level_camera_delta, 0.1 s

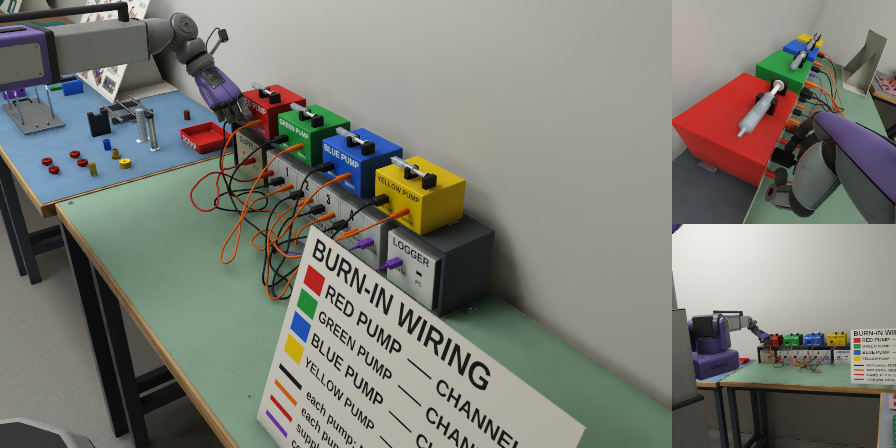R -219 571 1428, 25 93 28, 57 9 -82, 8, tips 17 29 104, 18 67 105, 6 36 86, -8 31 77, -18 31 69. Base. Camera 1530, 0 51 86, 100 1 0

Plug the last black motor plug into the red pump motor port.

R494491496500500500499t500500500m500500500r500500500l500501502
